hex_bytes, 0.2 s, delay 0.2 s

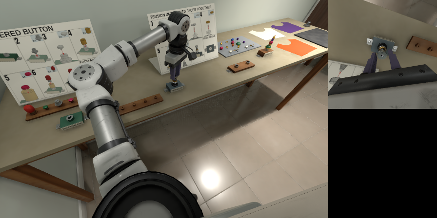R 54 411 556, 1 100 1, -58 1 -81, 33. Base. Camera 1352, 0 77 64, 100 0 0

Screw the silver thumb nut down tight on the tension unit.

8017FE8038037FA306B3B800800800
